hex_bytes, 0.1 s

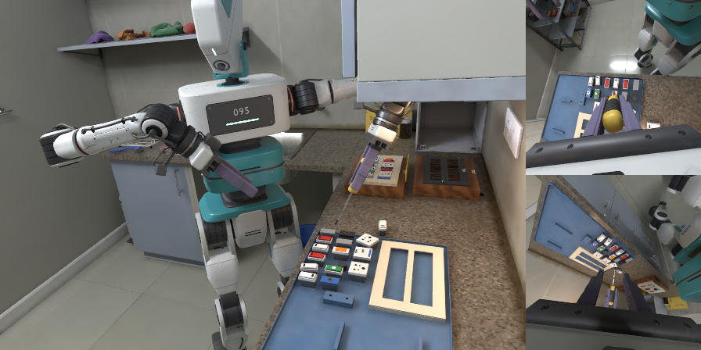R -76 382 827, 64 74 18, -27 0 96, 46. L 203 450 926, -48 86 -15, 10 22 97, 29. Base. Camera 666, -4 39 92, 99 11 0

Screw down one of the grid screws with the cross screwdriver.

800800800800800800A4E6DB8BB75D7FB788651FFB800800800
